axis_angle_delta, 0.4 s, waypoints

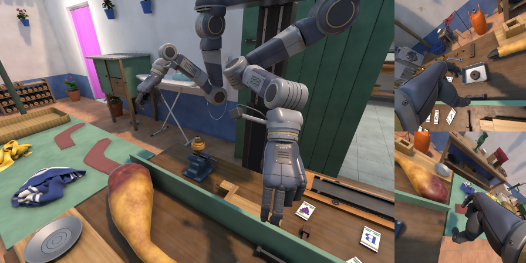R 355 -332 292, 0 0 -100, 96 -28 0, 40, tips 15 10 115, 15 85 117, 6 44 74, -10 40 66, -22 39 59. L 501 215 223, 0 -1 -100, -93 -37 0, 66, tips 15 -6 125, 24 -87 125, 6 -87 125, -10 -40 66, -21 -39 60. Base. Camera 814 273 555, -70 -55 -46, -60 80 -4

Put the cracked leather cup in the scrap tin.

right position: 0.0 0.0 0.0; gripper: 3.9; thumb: 0.0 0.0 0.0; middle: 0.0 0.0 -0.1; ring: 0.0 0.0 -0.1; little: 0.0 0.0 -0.1
left position: -2.8 -1.0 4.0; rotation: 0.05 0.03 -1.00 6.5; gripper: 6.6; thumb: 0.0 0.0 0.0; index: 0.0 0.0 0.0; middle: 0.0 0.0 0.0; ring: 0.0 0.0 0.0; little: 0.0 0.0 0.0
base: 0.0 0.0 0.0
